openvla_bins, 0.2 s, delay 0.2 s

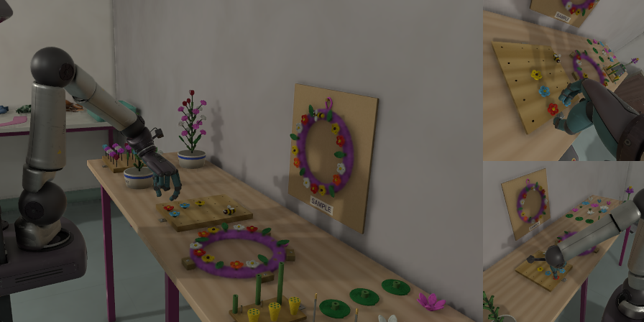R -234 104 1418, -3 96 27, 89 15 -42, 38, tips 15 20 125, 24 73 126, 6 73 126, -10 40 66, -21 39 59. Base. Camera 557, 3 -96 -26

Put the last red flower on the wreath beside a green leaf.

132 143 131 128 125 127 99 128 128 128 128 128 128 128 128 128 128 128 128 128 128 128 128 128 128
